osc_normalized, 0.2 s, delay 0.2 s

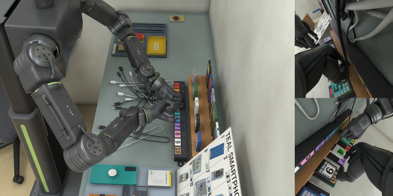R 521 -75 107, 98 -11 -14, 11 99 0, 14, tips 14 21 90, 14 58 91, 5 36 63, -9 33 55, -18 32 50. L 541 53 49, 93 12 -34, -12 99 1, 3, tips 13 -28 91, 15 -50 93, 5 -37 53, -9 -36 47, -18 -35 43. Base. Camera 492 -991 1109, -7 70 -71, 99 11 0

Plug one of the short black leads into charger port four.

[0.000, -0.002, 0.000, 0.000, 0.000, 0.000, 0.65, 0.000, 0.000, 0.000, 0.000, 0.000, 0.000, 0.000, 0.000, 0.000, 0.000, 0.000, 0.000, 0.000, 0.000, 0.000, -0.001, 0.004, -0.019, 0.000, 0.000, 0.000, 1.00, 0.000, 0.000, 0.000, 0.000, 0.000, 0.000, 0.000, 0.000, 0.000, 0.000, 0.000, 0.000, 0.000, 0.000, 0.000, 0.000, 0.000, 0.000]
